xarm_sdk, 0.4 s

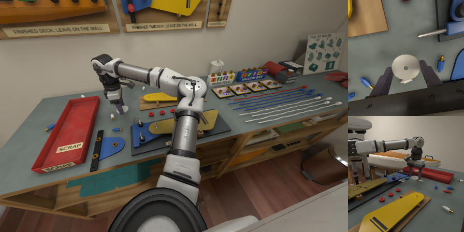R 774 105 65, 0 0 -100, -100 1 0, 59. Base. Camera 248 -23 474, 68 -20 -71, -29 -96 0
arm.set_servo_cartesian([774.5, 105.2, 64.9, 179.8, -0.2, -90.5])
arm.set_gripper_position(452)
base.move(0.0, 0.0, 0.0)

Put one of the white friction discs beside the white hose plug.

arm.set_servo_cartesian([775.7, 104.8, 14.2, 180.0, -0.1, -90.4])
arm.set_gripper_position(375)
